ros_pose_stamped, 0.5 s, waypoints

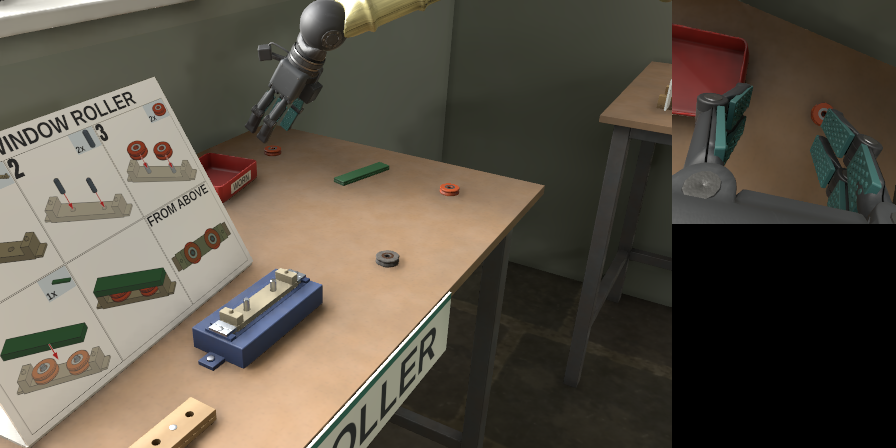R 992 -286 92, 52 -3 -85, -6 -100 0, 70. Camera 339 822 523, 37 -81 -45, -91 -42 1
pose: {position: {x: 0.9923, y: -0.2863, z: 0.0918}, orientation: {x: 0.962, y: -0.027, z: 0.270, w: 0.009}}
gripper: {position: 0.0701}

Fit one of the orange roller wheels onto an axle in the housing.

pose: {position: {x: 1.0351, y: -0.3530, z: 0.0738}, orientation: {x: 0.959, y: -0.067, z: 0.274, w: 0.023}}
